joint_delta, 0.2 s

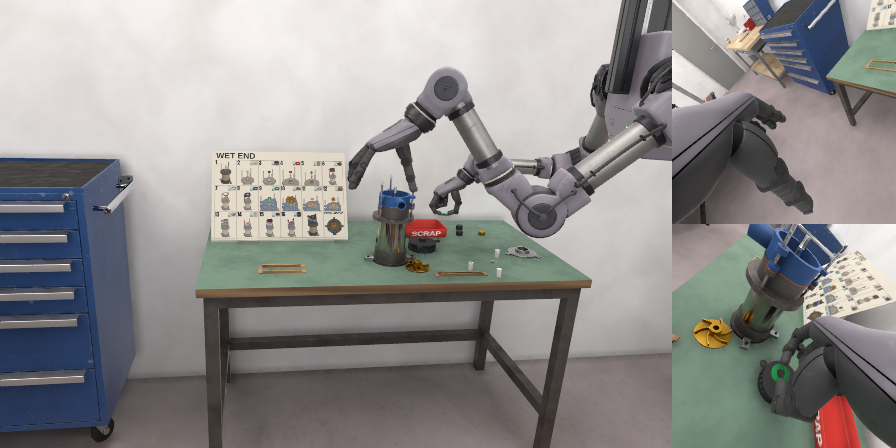R joints -10 42 103 39 -53 5, 446 -462 147, 0 0 -100, 100 9 0, 10, tips 15 28 108, 22 62 110, 5 45 64, -12 42 58, -28 39 52. L joints 39 3 105 3 -107 1, 590 285 412, 0 0 -100, -100 0 0, 96, tips 15 12 123, 26 -105 124, 5 -106 125, -16 -106 122, -40 -102 103. Torso joints 518. Base. Camera 493 1326 653, 17 -94 -30, -98 -19 4

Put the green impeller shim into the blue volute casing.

R562473540409389628490t501504499i500496499m500500500r500500500l500500500 Lt500500500i500500500 B500500500
